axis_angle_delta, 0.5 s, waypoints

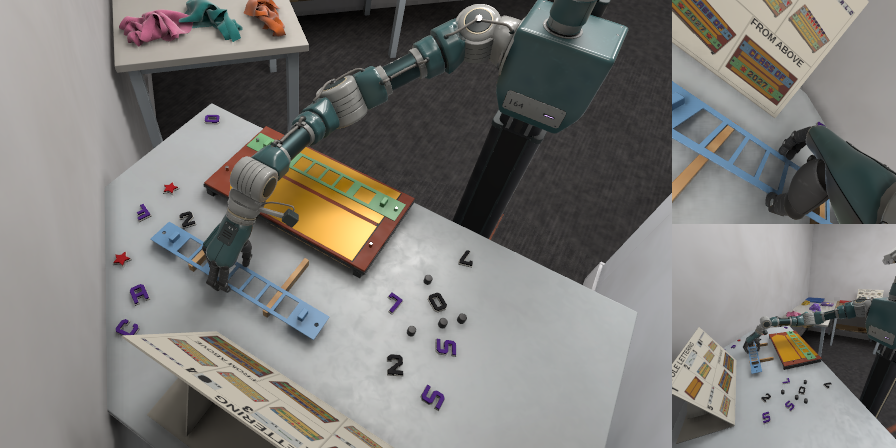R 733 -367 -2, 0 0 -100, 100 -3 0, 55, tips 15 11 124, 24 81 125, 7 82 125, -10 40 66, -21 39 59. Base. Camera 1106 47 886, -54 -27 -79, -52 85 6

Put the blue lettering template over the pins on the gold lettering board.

position: 0.0 0.0 0.2; gripper: 2.9; thumb: 0.0 1.0 0.0; index: 0.0 -0.5 -0.1; middle: 0.0 -0.5 -0.1; ring: 0.0 0.1 -0.4; little: 0.0 0.1 -0.3
base: 0.0 0.0 0.0
